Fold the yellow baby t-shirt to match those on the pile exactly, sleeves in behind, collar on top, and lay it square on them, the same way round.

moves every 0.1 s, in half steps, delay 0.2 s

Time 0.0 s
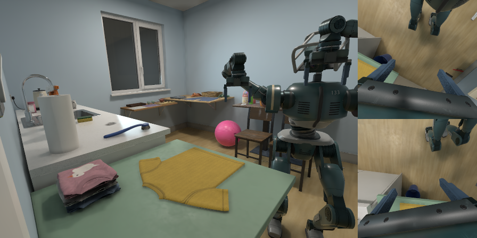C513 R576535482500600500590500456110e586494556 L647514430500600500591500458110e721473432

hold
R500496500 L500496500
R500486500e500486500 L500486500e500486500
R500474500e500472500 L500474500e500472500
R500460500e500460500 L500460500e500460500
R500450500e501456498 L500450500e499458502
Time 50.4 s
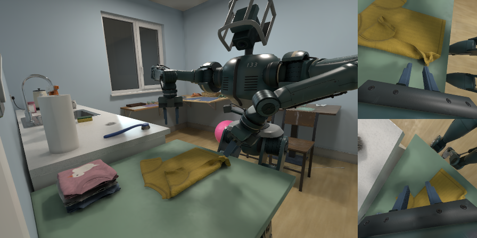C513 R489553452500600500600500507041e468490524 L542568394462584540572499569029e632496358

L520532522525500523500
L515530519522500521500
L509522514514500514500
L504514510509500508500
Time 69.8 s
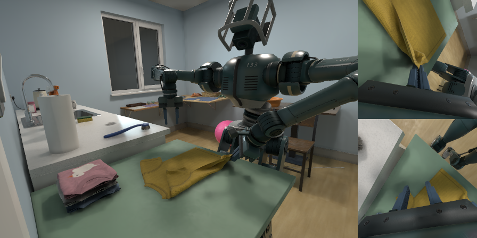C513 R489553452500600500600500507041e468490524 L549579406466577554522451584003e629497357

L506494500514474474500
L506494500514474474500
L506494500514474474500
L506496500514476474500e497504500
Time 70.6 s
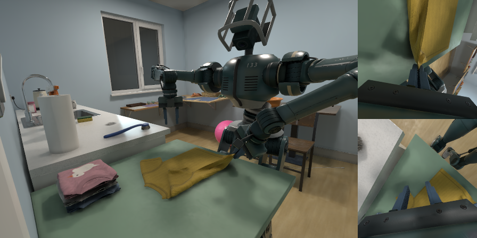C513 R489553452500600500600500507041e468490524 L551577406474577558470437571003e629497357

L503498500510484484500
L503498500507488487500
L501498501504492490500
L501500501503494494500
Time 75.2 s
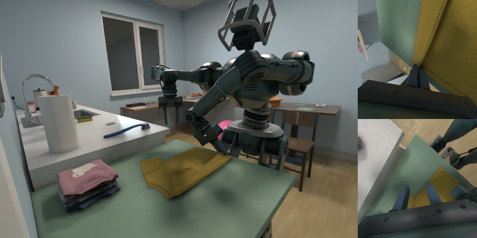C513 R489553452500600500600500507041e468490524 L546582422559577473445562556003e558494395

Le505506491
hold
L499496507e500508497
L496490513e500510497
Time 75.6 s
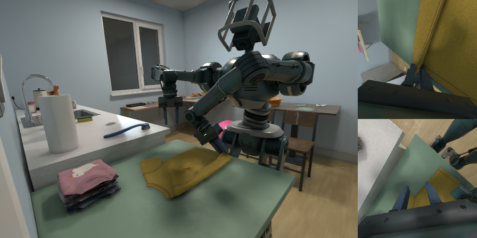C513 R489553452500600500600500507041e468490524 L546581422558577473445562556014e558495394

L492484523e496500507
L489480529501500501500
L484474529506502508500
L482476522509502517500
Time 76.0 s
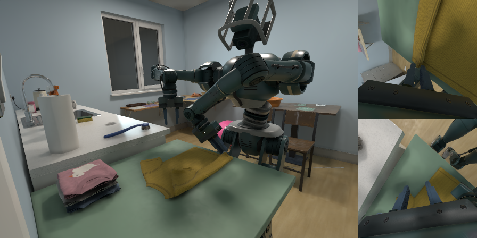C513 R489553452500600500600500507041e468490524 L545579425558577474445561556014e558496395

L481476515512502520500
L482478513512502520500
L482478513512502520500
L485480513512502520500
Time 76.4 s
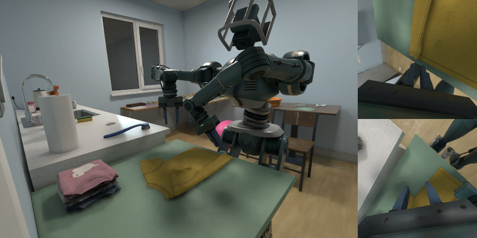C513 R489553452500600500600500507041e468490524 L541573429549584478440551561014e559491394

L486482512512504520500
L488484510512504520500
L486484509512502520500
L487486507512502520500
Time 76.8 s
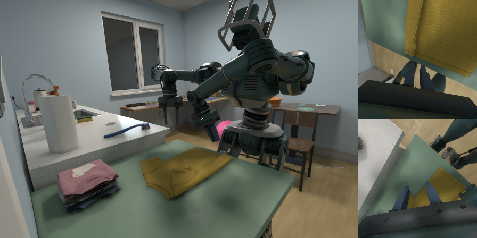C513 R489553452500600500600500507041e468490524 L538570432536592484435537566014e562487390

L492490506510502518500
L494492503509502517500
L496496502506502511500
L497498500504500507500
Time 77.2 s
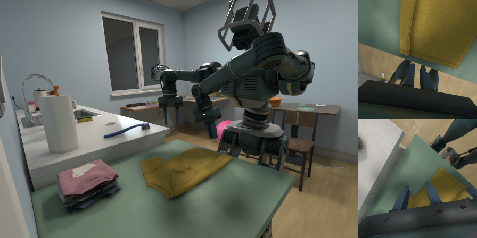C513 R489553452500600500600500507041e468490524 L535567433523597491432522570014e567484385

hold
hold
R499500499500498500500
R497500497500496500496 L499500501500500500504
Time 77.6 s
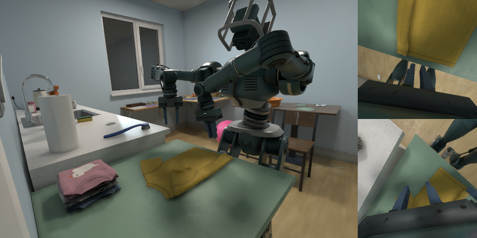C513 R489553452500600500600500507041e468490524 L535566434518598494431517570014e569483383

R494502494500492500500 L497500503
R493502493500488500494 L496502504500500503504
R490504490500484500500 L494502506
R487504488500482500496 L493502507500502503503
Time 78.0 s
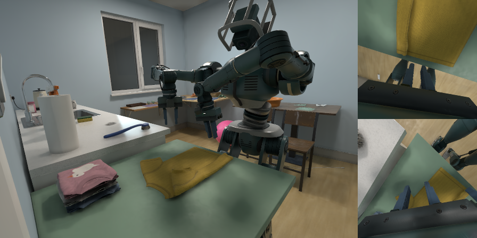C513 R488553452500600500599500511033e468490524 L535566434518598494431517570022e569483383

R483506483500476500500 L492502509502502504500
R481506482499472499496 L492502509502500504500
R478506479499468499500 L490502510502500504500
R477508478500466500500 L486504512503500506500
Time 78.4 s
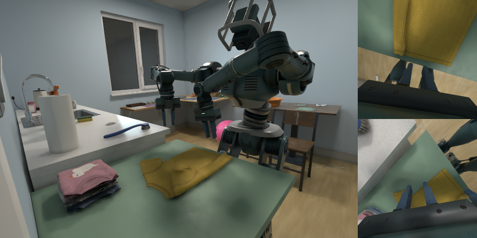C513 R485554449500600500597500526025e468491522 L533567436515599495431515571025e568483384

R475510477500464500500 L486506512503500506500
R478510476500462500500 L486506512503500506500
R477510478499462501500 L488504513502500507500
R477512478499462501500 L488504513502500507500
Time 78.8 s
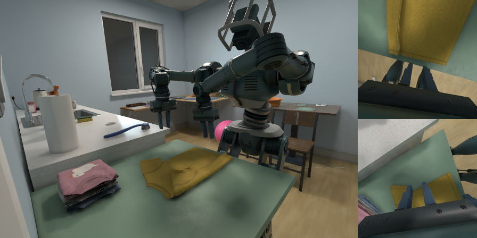C513 R480556444501600500587499549025e468492518 L531568438512599496431511571025e567484385

R478512476500462500500e501500479 L489506512
R480512478500462500500 L488508510502500504500
R480512478499462501500 L486506512503500506500
R481514479499462501500 L486506512502500507500
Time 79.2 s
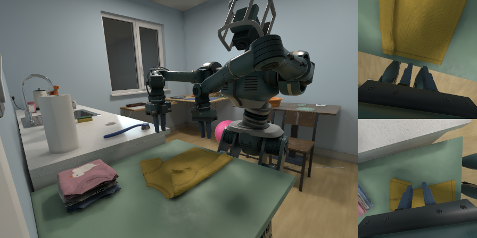C513 R475559439500600500570499571025e468493514 L528569440508600497430508571025e566485386

R483514481500462500500 L488506510502502507500
R483514481500462500500 L488508510502502507500
R483512481500462500500 L488508510503500506500
R484514479500462500500 L488508510503500506500
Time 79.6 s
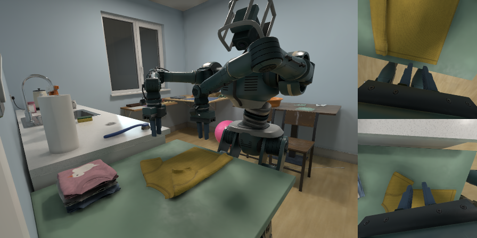C513 R471562435500600500548500588025e468495510 L525570443503600498431503572025e565486387

R485514481500462500500 L487506507
R487516482497462500500e502502483 L489506509
R487516482497462500500 L489508509
R485516483500462500500 L489508512
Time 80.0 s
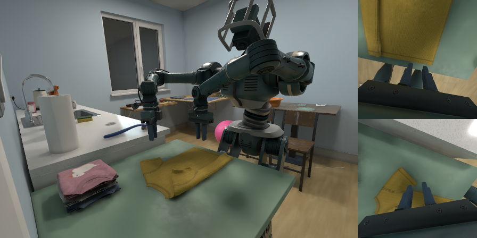C513 R468564431500600500522500598025e468497506 L522572445500600500431500572025e564487388

R487516482500462500500 L489510509
R487518482500462500500 L489510509
R487518482499462501500 L489510509
R488518483499462501500 L489510509
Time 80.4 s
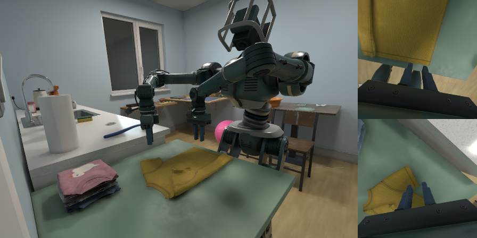C513 R465568428500600500495500600025e469499502 L520574446500600500431500572025e562489390

R490520485500462500500 L490512507
R490520485500462500500 L490512507
R490520485500462500500 L490512507
R491522486500464500500e505504480 L489512509
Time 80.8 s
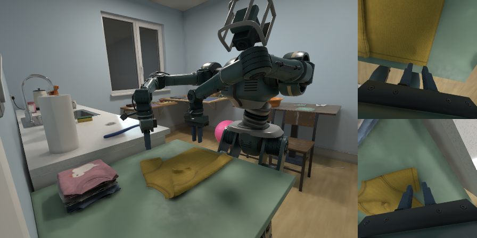C513 R463572424500600500468500595025e470502498 L518576448500600500431500572025e560491393

R490520488500468500500e505504483 L490512507e492502512
R491516489499470501500 L492510506e493500510
R494514492499474501500 L493508504
R496516493500478500500 L496510504
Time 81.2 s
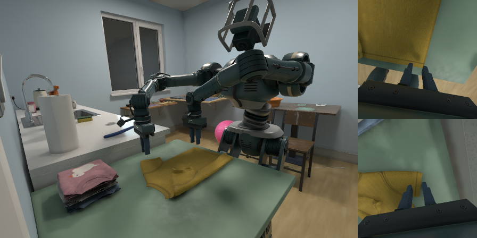C513 R461576421500600500445500583025e471503494 L516578450500600500431500572025e558493395

R497510492500482500500 L494506503
R498508493500486500500 L496504502
R497504497500492500500 L499502501
R499502499500496500500 L499502501
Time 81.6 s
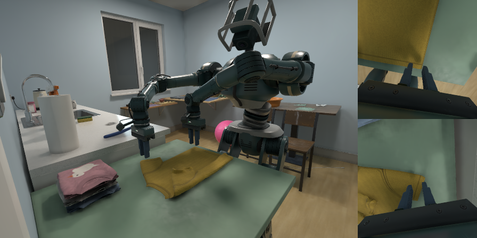C513 R460579420500600500433500574025e472505492 L515580451500600500431500572025e557494396

R500502500500498500500
hold
R500500500
hold
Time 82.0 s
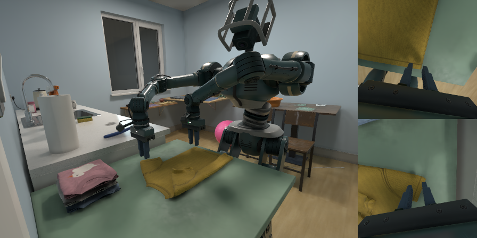C513 R460579419500600500430500572025e472506491 L515580451500600500431500572025e557494397

hold
R500502500 L501502499
R499504499
R497508497 L504506498
R496510496 L506508497
R497510497 L506510497500498500500
R498510496 L504510498
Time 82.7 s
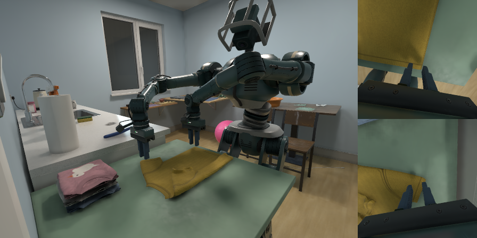C513 R460580419500600500430500572025e472506491 L515581451500600500431500572025e557494396

R500512497 L503510500
R499512499 L500510500
R500512500 L500510500
R500512500 L500512500
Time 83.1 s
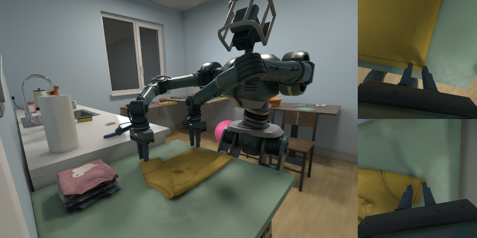C513 R459583418500600500430500572025e473508490 L516583450500600500430500572025e557495396

R500512500 L500510500
R500508500 L500508500
R500504500
hold
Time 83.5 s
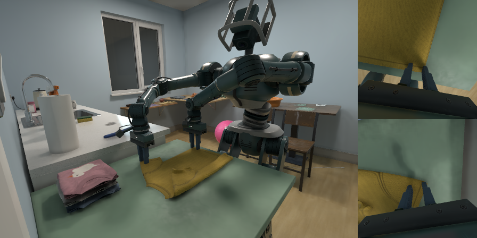C513 R459585418500600500430500572025e473509489 L516585450500600500430500572025e557497396

hold
R500502500
R500504500 L500504500
R500506500
R500506500
R500508500 L500506500
hold
R500508500499500499496 L500506500501500501496
R501508499 L501506499
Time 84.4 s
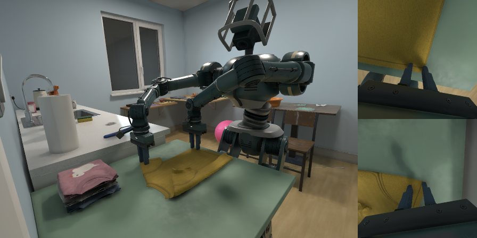C513 R459586418500600500430500572025e473510489 L516585450500600500430500572025e557497397

R503508497500500500493 L501506496500500500495
R504508496 L503506494
R503508497500500500496 L501504496500500500496
R504506496 L504506496
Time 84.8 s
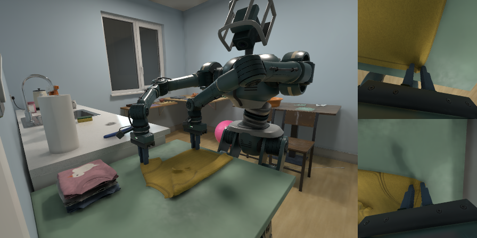C513 R459586418500600500430500572017e473510489 L516585450500600500430500572017e557497396

R506508497500500500497 L504506496500500500496
R506508497
R503506497499500499497 L503506494500500500497
R504508496
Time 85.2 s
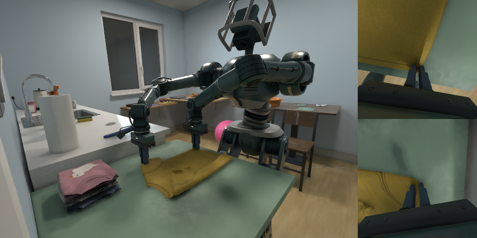C513 R460586418499600500430500572010e473510489 L517585449500600500430500572009e557496395

R503508497500500500495 L503504494
hold
R501508499 L501506496
hold
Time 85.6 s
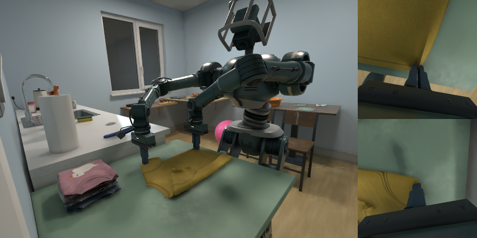C513 R460586417499600499430500572000e474510488 L517585449499600500430500572005e558496395

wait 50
R501506499
R503504500501500499512
R503500500
R500496500500500497524
R499494501
